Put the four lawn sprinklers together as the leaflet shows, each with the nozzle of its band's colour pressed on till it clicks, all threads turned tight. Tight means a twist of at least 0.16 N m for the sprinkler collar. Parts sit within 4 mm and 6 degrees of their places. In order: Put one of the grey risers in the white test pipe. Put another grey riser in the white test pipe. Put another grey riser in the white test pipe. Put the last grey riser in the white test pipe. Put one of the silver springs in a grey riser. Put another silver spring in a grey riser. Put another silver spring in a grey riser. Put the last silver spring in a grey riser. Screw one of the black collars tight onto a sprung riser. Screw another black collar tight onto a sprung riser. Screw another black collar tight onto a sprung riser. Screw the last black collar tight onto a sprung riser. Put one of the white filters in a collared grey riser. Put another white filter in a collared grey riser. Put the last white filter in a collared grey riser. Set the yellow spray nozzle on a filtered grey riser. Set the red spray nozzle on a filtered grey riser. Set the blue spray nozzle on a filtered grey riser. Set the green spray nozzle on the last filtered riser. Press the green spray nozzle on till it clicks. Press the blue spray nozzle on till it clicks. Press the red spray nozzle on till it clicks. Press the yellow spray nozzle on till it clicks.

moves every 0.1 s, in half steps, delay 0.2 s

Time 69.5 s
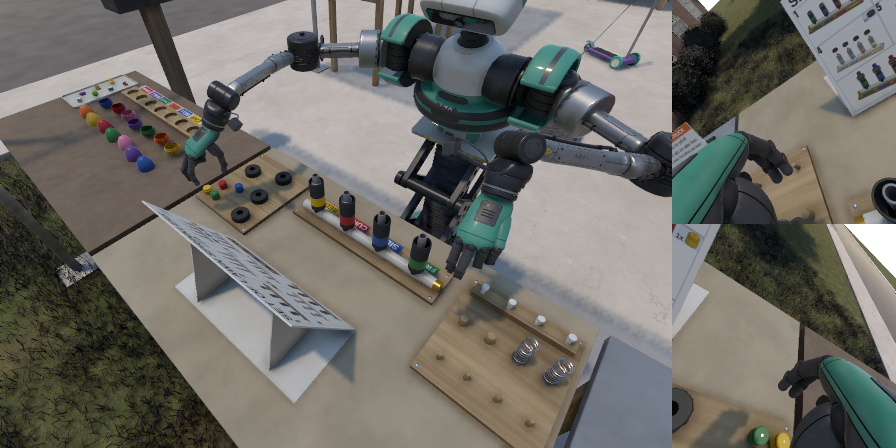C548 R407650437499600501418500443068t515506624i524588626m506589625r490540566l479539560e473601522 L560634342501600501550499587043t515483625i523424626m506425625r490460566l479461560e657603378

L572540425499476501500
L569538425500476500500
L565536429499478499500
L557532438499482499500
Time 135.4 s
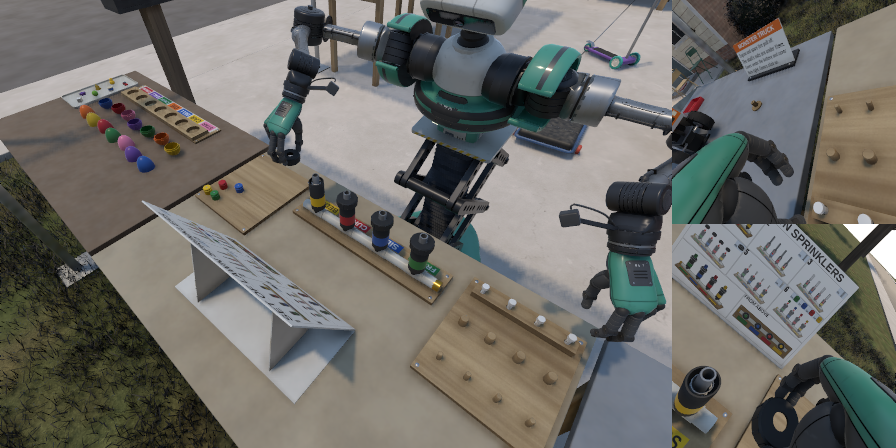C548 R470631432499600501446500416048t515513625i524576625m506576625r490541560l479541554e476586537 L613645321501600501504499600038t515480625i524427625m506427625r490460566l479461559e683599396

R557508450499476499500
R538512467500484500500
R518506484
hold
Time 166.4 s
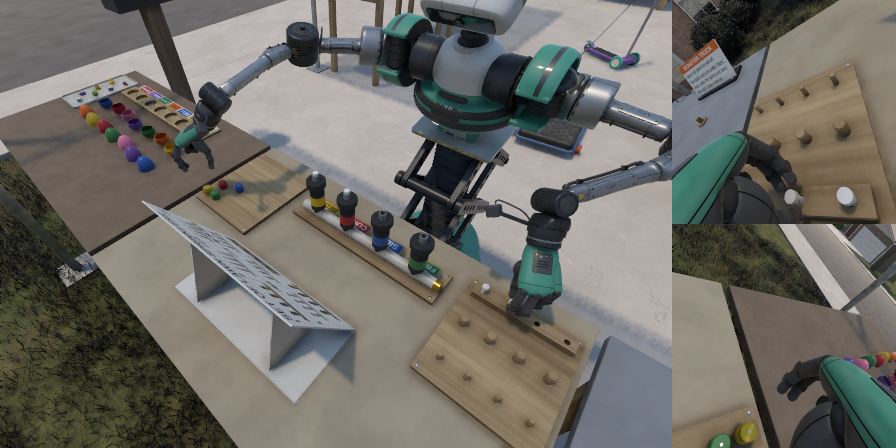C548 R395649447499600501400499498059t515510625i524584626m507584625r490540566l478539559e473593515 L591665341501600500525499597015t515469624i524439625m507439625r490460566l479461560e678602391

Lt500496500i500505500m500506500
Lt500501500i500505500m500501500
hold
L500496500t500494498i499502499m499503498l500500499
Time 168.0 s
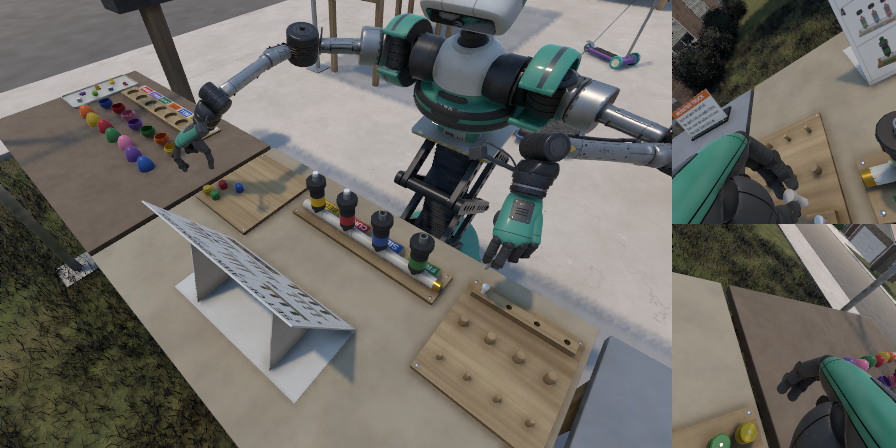C548 R395650447499600501400499498059t515510625i524584626m507584625r490540566l478539559e473593515 L571635354501600500546500589008t515467625i523443625m506444625r490459561l479460555e666602383

L420448552501526501500e426494468
L422450554500524500500e423494470
L419466557500524500500e419496474
L413478556500526500500e419492480
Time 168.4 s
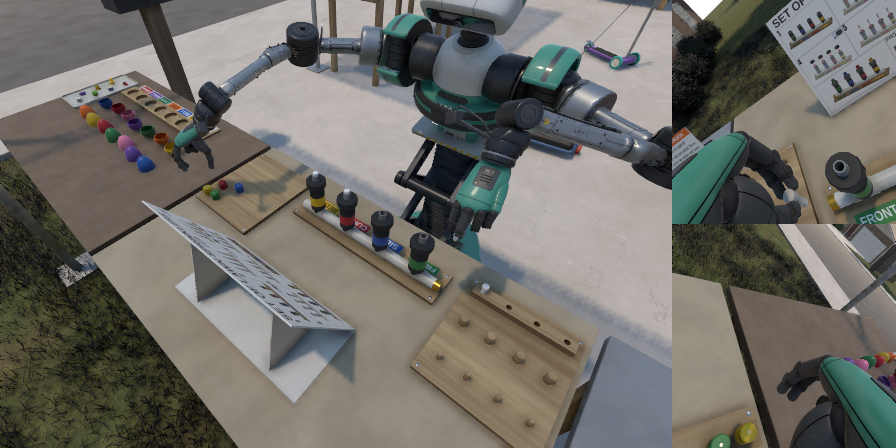C548 R395650447499600501400499498059t515510625i524584626m507584625r490540566l478539559e473593515 L554625364501600500561499579008t515467625i523443625m506444625r490459561l479460555e651601376

L412496558501526501500
L413504559501524501500
L417510558500522500500
L425512551499520501500
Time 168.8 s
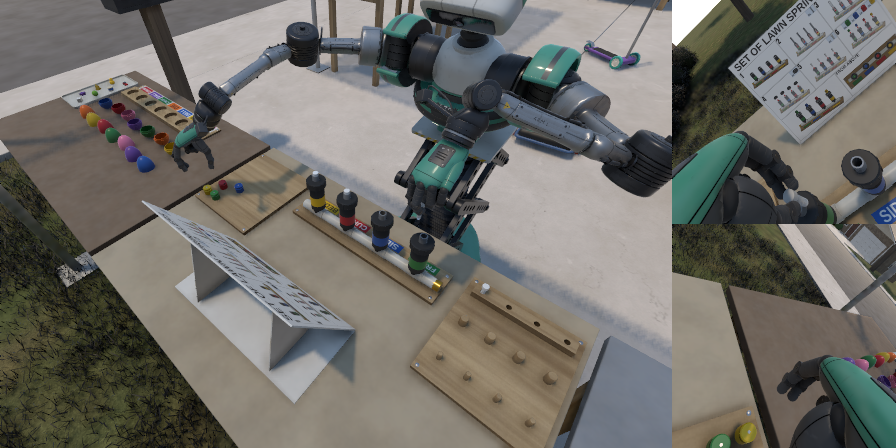C548 R395649447499600501400499498059t515510625i524584626m507584625r490540566l478539559e473593515 L536622376501600501574499567008t515467625i523443625m506444625r490459561l479460555e634600372

L444512536500516503500
L464512523500510503500
L485506511
L497502506500502500500
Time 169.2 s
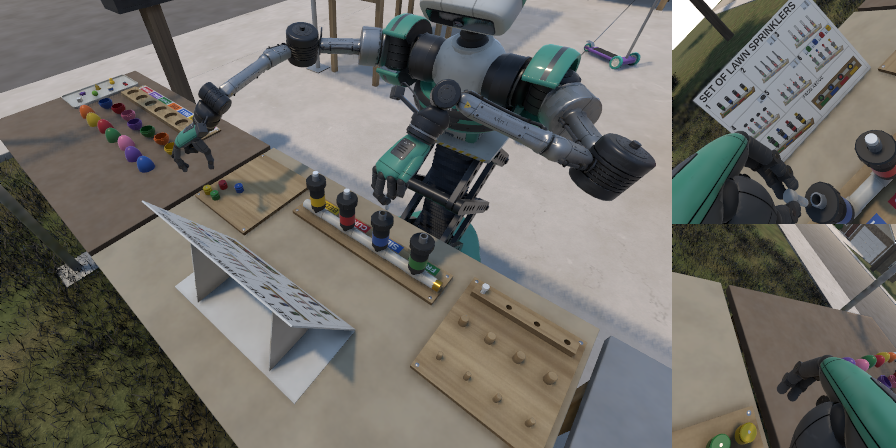C548 R395650447499600501400499498059t515510625i524584626m507584625r490540566l478539559e473593515 L524625384501600500581499558008t515467625i523443625m506444625r490459561l479460555e622601372

hold
hold
L501506499501500501500t499495498i500502499m500502499r500500499
L501512499503500503500
L501520499e510504499
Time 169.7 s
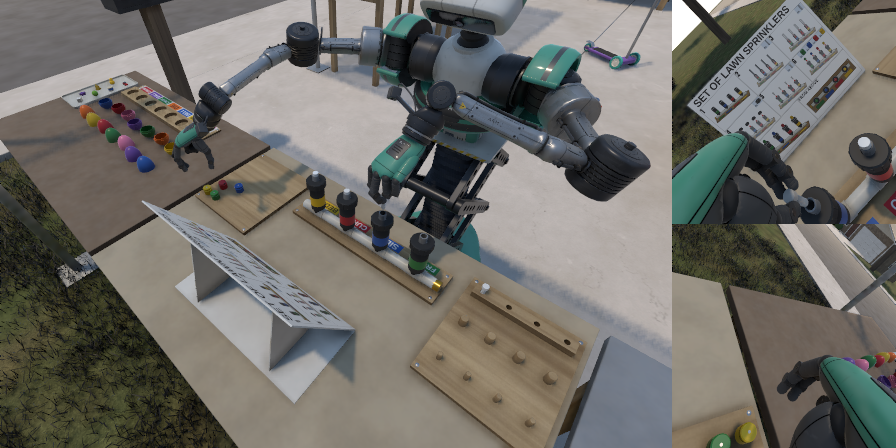C548 R395649447499600501400499498059t515510625i524584626m507584625r490540566l478539559e473593515 L523625384501600500582499557008t515467625i523443625m506444625r490459561l479460555e622602372

L500524500
L500528500
L500532500
L501530501
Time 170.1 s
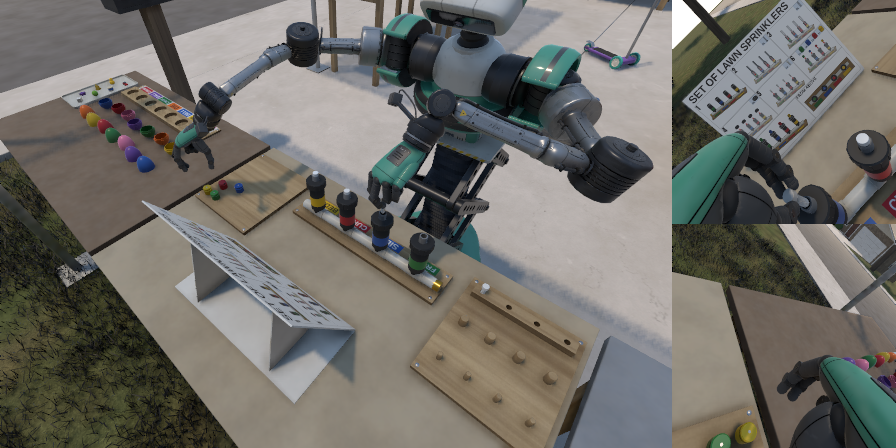C548 R395649447499600501400499498059t515510625i524584626m507584625r490540566l478539559e473593515 L523630384499600501582500557008t514466624i524443625m506444625r490459561l479460555e623603372

L501526501
L501514499
hold
L500500500
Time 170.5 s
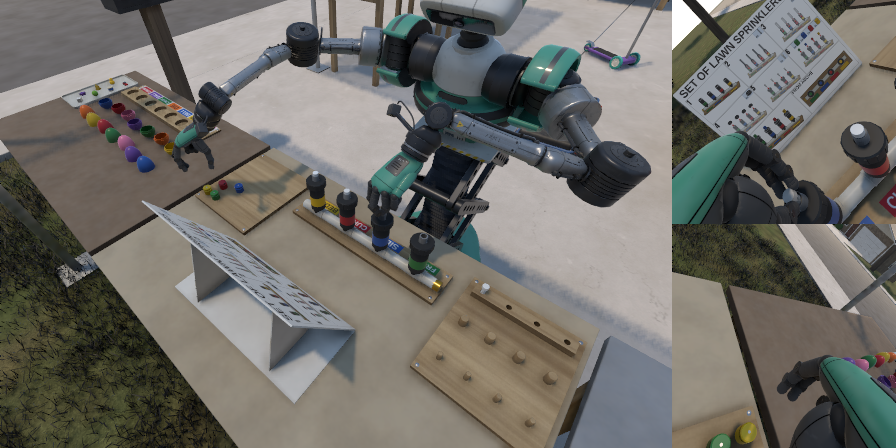C548 R395649447499600501400499498059t515510625i524584626m507584625r490540566l478539559e473593515 L523636384499600502582500557008t514466624i524443625m506444625r490459561l479460555e624605372

hold
Lt500496500
Lt500499500i500501500m500501500
L500502500t500501500i500499500m500499500
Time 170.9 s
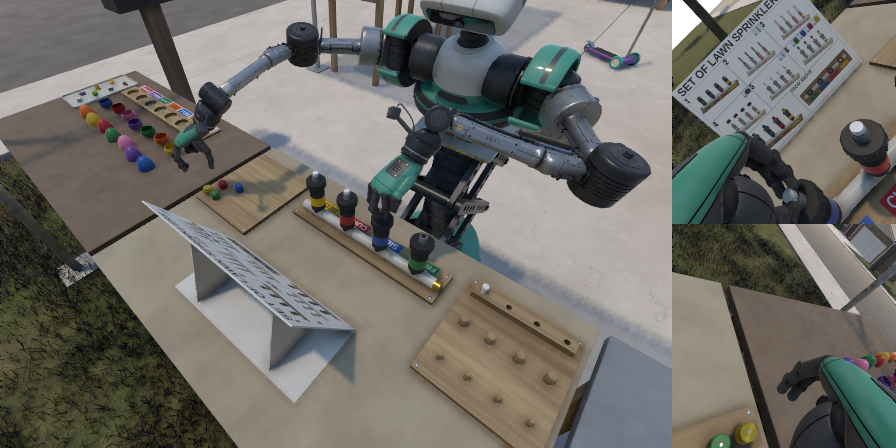C548 R395649447499600501400499498059t515510625i524584626m507584625r490540566l478539559e473593515 L523636384499600501582500557008t514466624i524443625m506444625r490459561l479460555e624606372

Li500498500m500498500
Lt500502500i500497500m500498500
Lt500502500i500497500m500497500
L501494501t500506500i500493500m500493500r500500501l500500501
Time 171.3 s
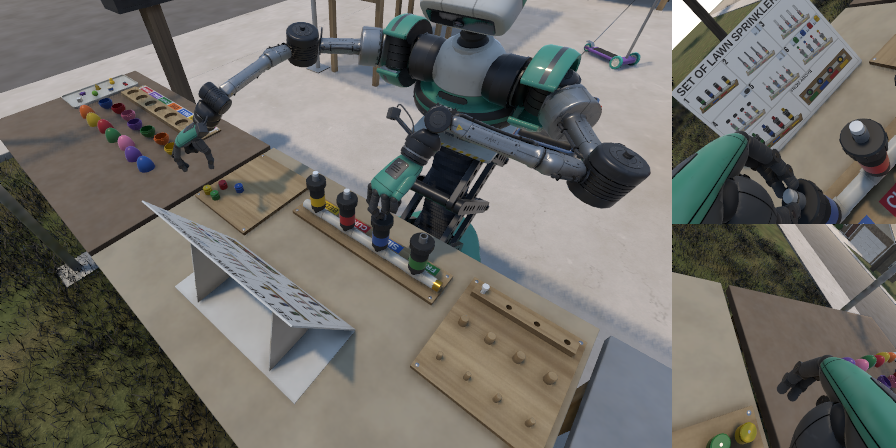C548 R395649447499600501400499498059t515510625i524584626m507584625r490540566l478539559e473593515 L523636384499600502582500557011t514468624i524442625m506442626r490459561l479460555e624606372

L501466501t501509500i500489500m500488500r500500502l500500502
L506440497500498500500t501507500r500501503
L530446483500492500500t501503500r500501503l500500502
L558470465500486500500r500500502l500500502e551484499
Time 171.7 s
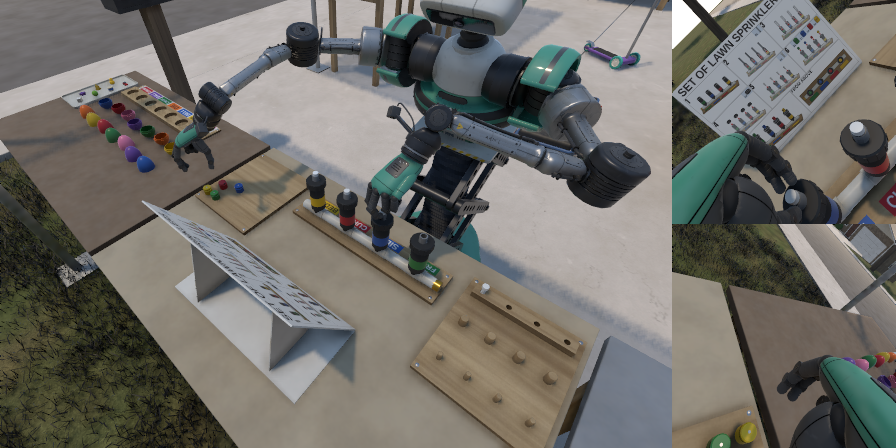C548 R395649447499600501400499498059t515510625i524584626m507584625r490540566l478539559e473593515 L523632384499600501582500558027t515475624i524433625m506433626r490459562l479460556e624604372

L581490449500480500500r500500502e578492501
L593502444500478500500e589494507
L595510444500478497500l500501501
L593514444500478497500
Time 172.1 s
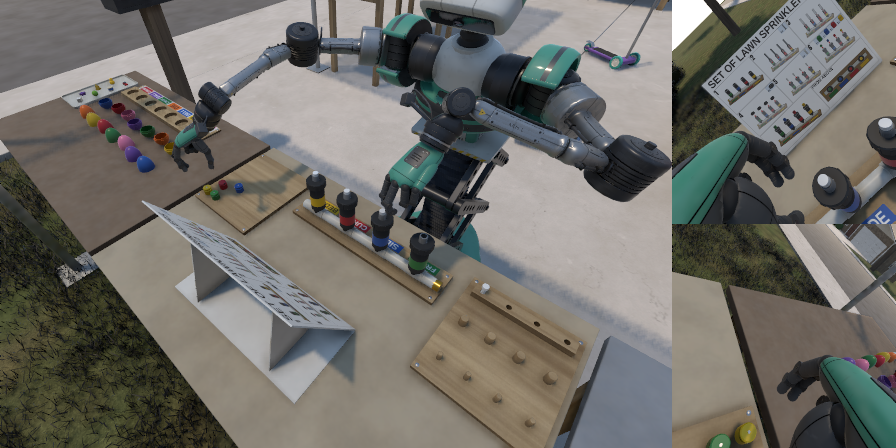C548 R395649447499600500400499498059t515510625i524584626m507584625r490540566l478539559e473593515 L536627377499600501575500566032t515476624i524430625m506429626r490460565l478460558e638602373

L591522445500476500500
L587534446500476500500
L578552452499476499500
L569570457500478497500r500500501
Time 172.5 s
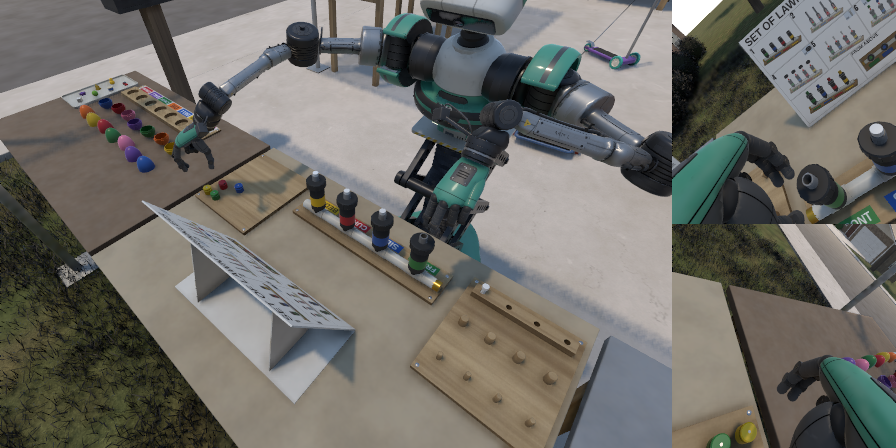C548 R395650447500600501400500498059t515510625i524584626m507584625r490540566l478539559e473593515 L555631365499600501563500578032t515476624i524430625m506429626r491460565l478461559e657603378

L564580463500478500500
L561580463500478500500
L556576467499478499500
L549566471499480499500
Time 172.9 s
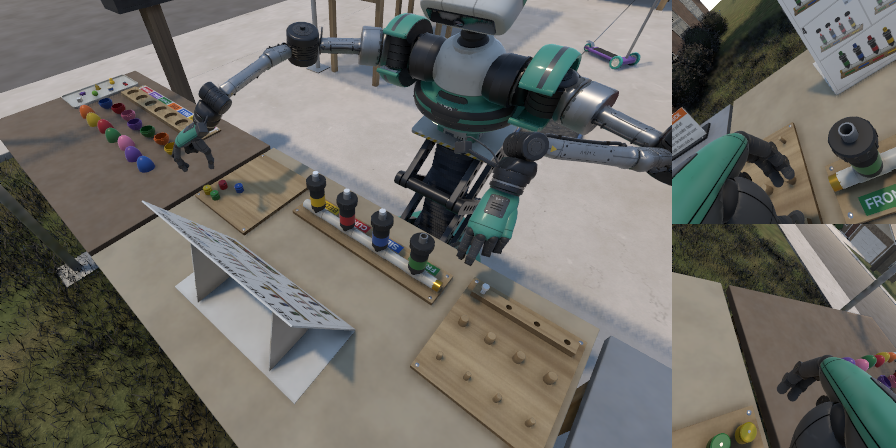C548 R395650447500600500400500498059t515510625i524584626m507584625r490540566l478539559e473593515 L569645357499600501550500587032t515476624i524430625m506429626r491460566l478461559e669604385

L536548480500486500500
L523530487500492500500
L510514493
L503504497
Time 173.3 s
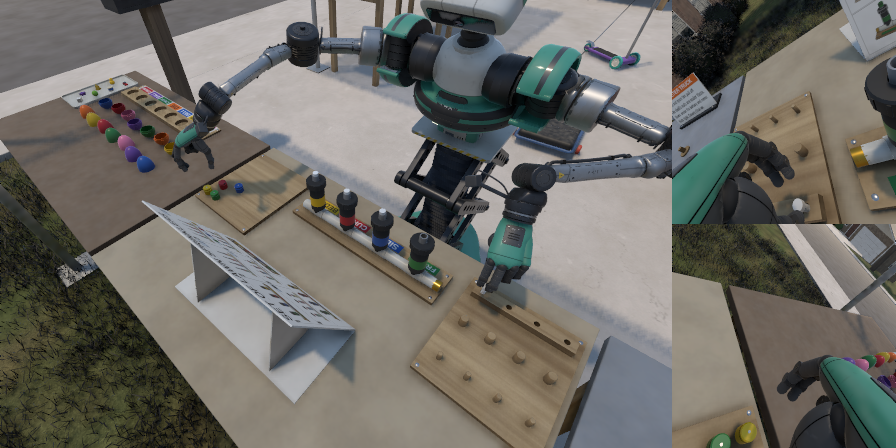C548 R395649447499600501400499498059t515510625i524584626m507584625r490540566l478539559e473593515 L579657351499600501539500592032t515476624i524430625m506429626r491460566l478461559e674604388

hold
hold
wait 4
L499524501t500495500i500505500m500506500
L500544503
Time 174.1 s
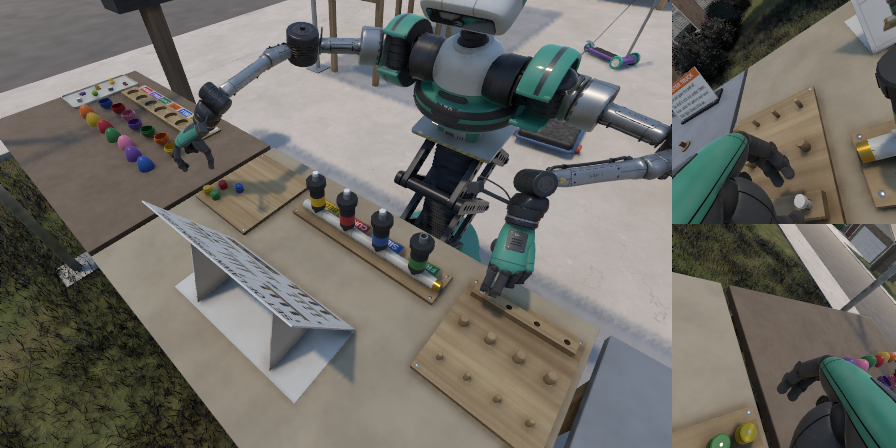C548 R395649447499600501400499498059t515510625i524584626m507584625r490540566l478539559e473593515 L579658351500600501538500592032t515476624i524430625m506429626r491460566l478461559e674604388

L501538501501498499500i500505500m500506499
Lt500496500i500505500m500506499
Lt500496500i500505500m500506500
Li500505500
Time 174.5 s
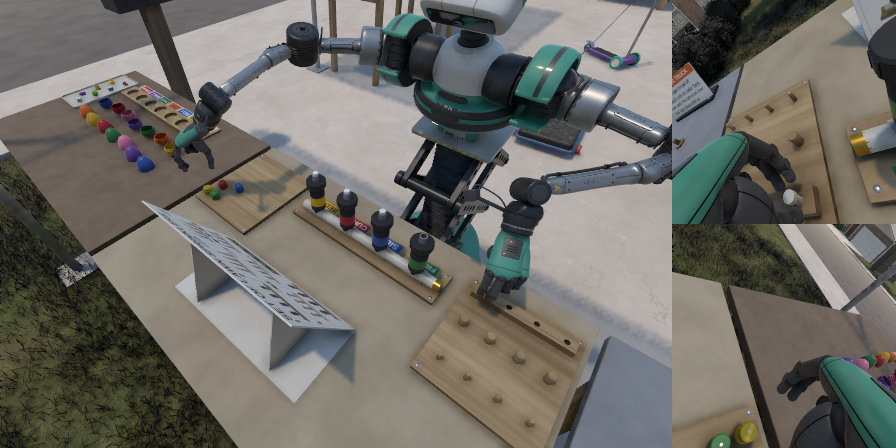C548 R395649447499600501400499498059t515510625i524584626m507584625r490540566l478539559e473593515 L579665351500600501537499593021t515472624i524435625m506436625r491460566l478461559e673605388

Lt500496500i500505500m500505500
Lt500496500i500505500m500505500
Lt500496500i500505500m500505500
R500504500t500502500i500497500m500497500 L500496500t499501500i500505500m500500499
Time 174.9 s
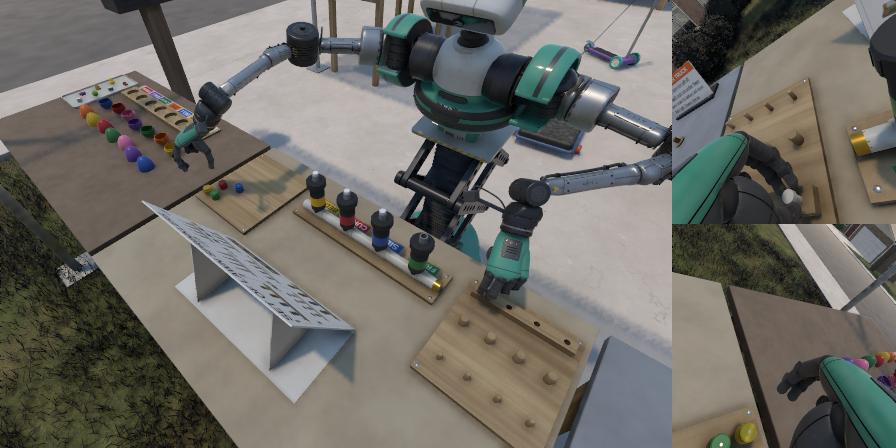C548 R395649447499600501400499498059t515510625i524584626m507584625r490540566l478539559e473593515 L579665351500600501537499593011t516467624i524441625m506442626r491460566l478461559e673605388

R500522500t500504500i500495500m500495500 L499480501i499506500m500499499
R501544501 L500458500t500495499i499501499m500503499
R501556501t500504500i500495500m500495500 L500440500t501491498i499501499m500505499r500499498l501500499
R501554501t500504500i500495500m500495500 L497430503500502500500r500500497l501500497
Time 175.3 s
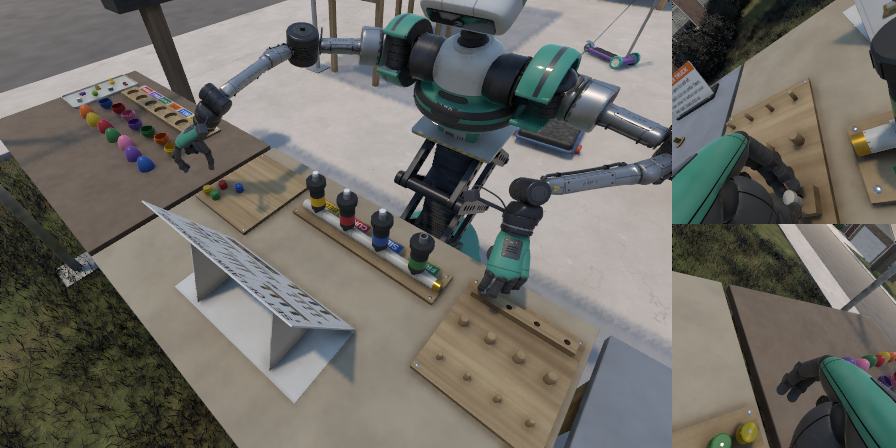C548 R395652447499600501400499498053t515512625i524580626m507580625r490540566l478539559e473595514 L579662351500600501537499593010t515469625i524446626m506442625r491460566l478461559e673604388

R500540500500500500500t500504500 L481430509500506500500t501493498
R500526500t500504500 L464430517500512500500r500500497
R500512500t500504500i500497500m500498500r500500499l501500499 L447432525500516500500t500494499l500499498
Rt499501500i500500499m499500500r500499500l501500500 L437434529500518500500e447496467
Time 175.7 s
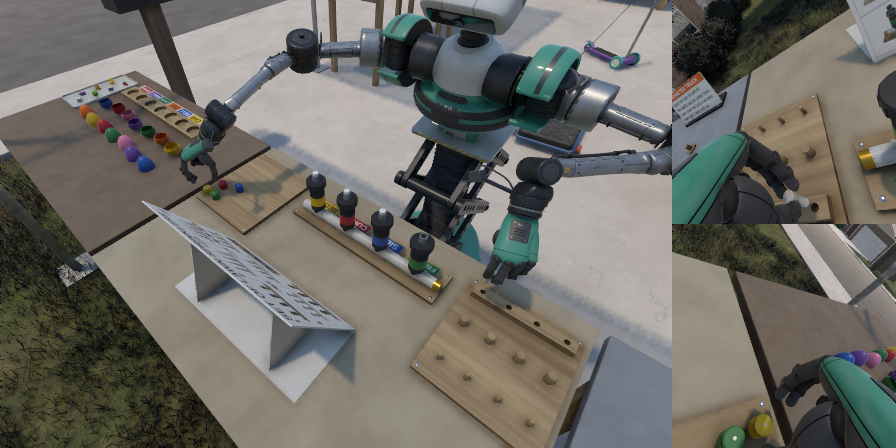C548 R396662448500600501400500498044t515516625i524575626m507575625r490540566l478539559e473598513 L577648352500600501540499592007t516466625i524444626m507443626r491460563l479461557e671603386

Rt499501500i500501500 L431436532500520500500r499499498
Ri500501500m500501500r500500501 L431436532500520500500
L431440532500520500500
L431442532500520500500
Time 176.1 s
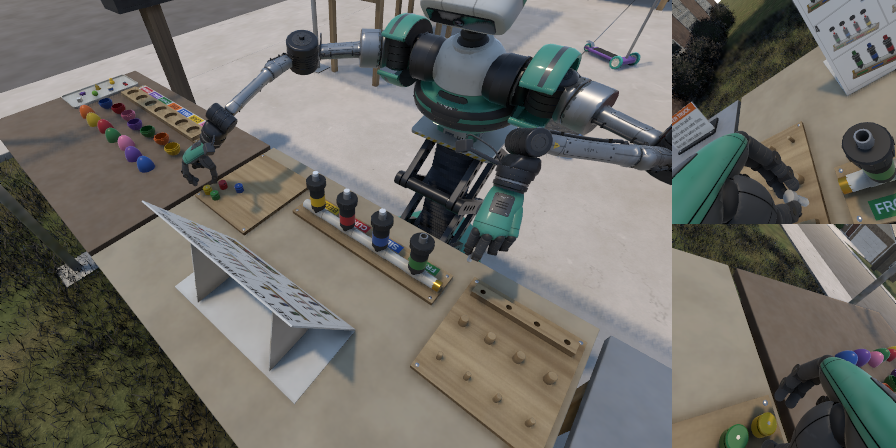C548 R395663448499600501400500498041t515519625i524575625m506575625r490540566l479539559e473598513 L564635358500600501552499586008t516467625i524444626m507444626r490459561l479460555e659603379

L431458532500518500500
L435476530500516500500e440494482
L450494522501512501500e455494490
L467504514500508503500
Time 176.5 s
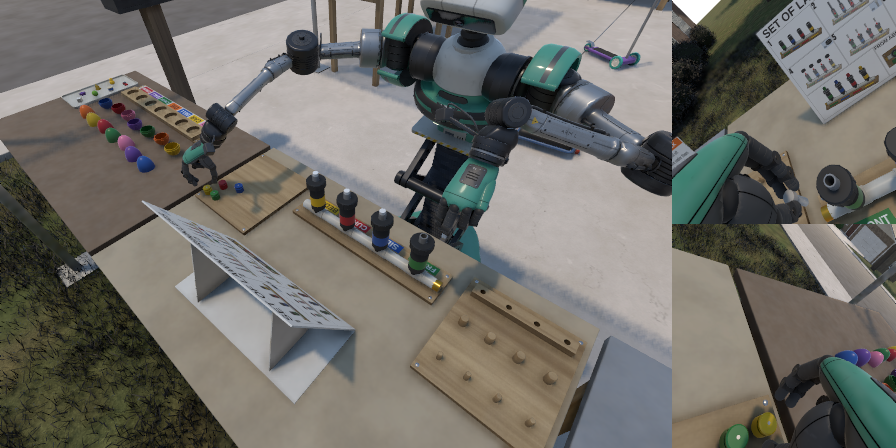C548 R395663447500600501400500498041t515519625i524575625m506575625r490540566l479539559e473598513 L549625364501600501563499578008t516467625i524444626m507444626r490459561l479460555e645601374

L486506508
hold
L500500500500500500500
hold
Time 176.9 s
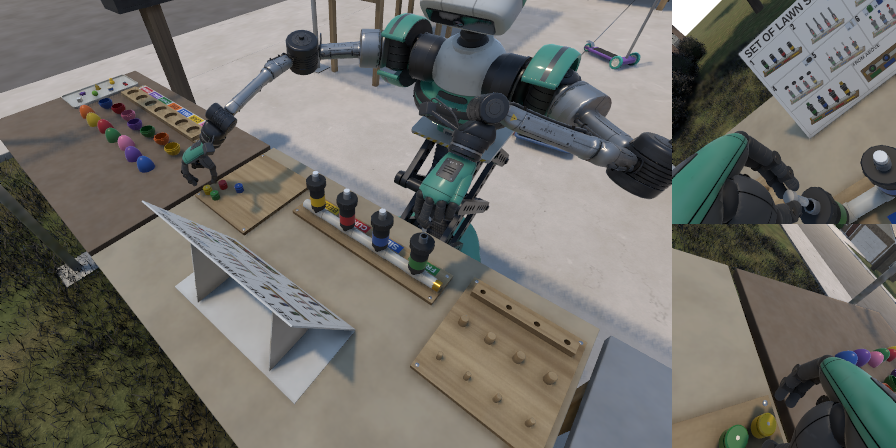C548 R395663448500600501400500498041t515519625i524575625m506575625r490540566l479539559e473598513 L543625367500600501567499575008t516467625i524444626m507444626r490459561l479460555e642601373

L500500500
hold
hold
L503500500t499494498
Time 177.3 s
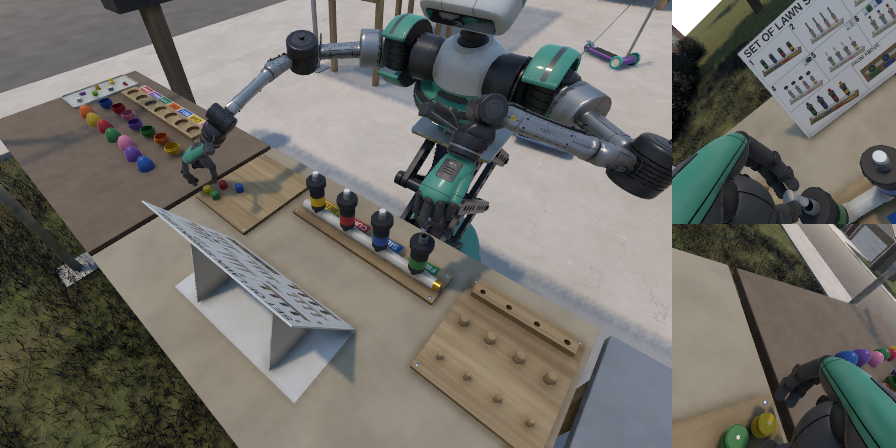C548 R395663448500600501400500498041t515519625i524575625m506575625r490540566l479539559e473598513 L543625367500600501567499575008t516467625i524444626m507444626r490459561l479460555e642601373

hold
hold
hold
R499514501501500499500t500506500i500495500m500495500 L500504497497500494500
R497528503 L499512499495502491500
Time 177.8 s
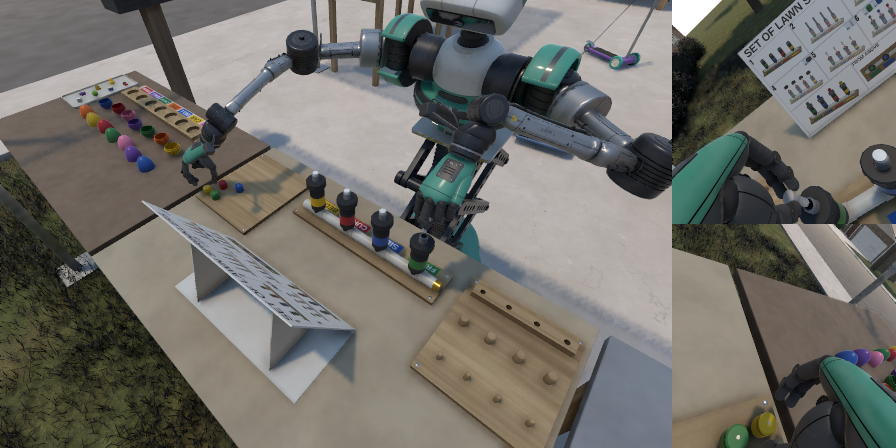C548 R395663448500600501400500498041t515519625i524575625m506575625r490540566l479539559e473598513 L543625367500600501567499575008t516467625i524444626m507444626r490459561l479460555e642601373

R499536501t500506500i500495500m500495500 L497520500
R499532501t500505500i500495500m500495500 L499526501
R500520500t500505500i500495500m500495500 L501528499
Rt500505500i500495500m500495500 L503530500
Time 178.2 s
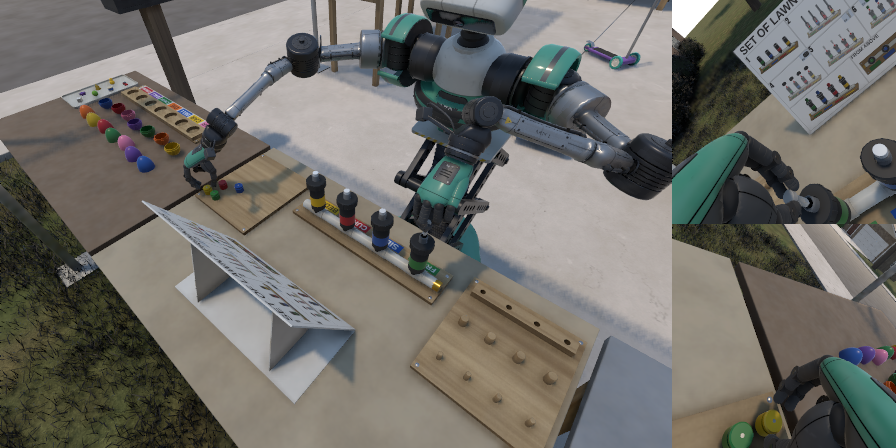C548 R395669448500600501400500498029t515525625i524569625m506570625r490540566l479539559e473601512 L543628366504600499567498574008t516467625i524444626m507444626r490459561l479460555e641602373

Rt500505500i500495500m500495500 L501528499
Rt500505500i500495500m500495500 L500524500
Rt500500499i500500499m500495500 L500514500
Rt501504498i499498499m500499499
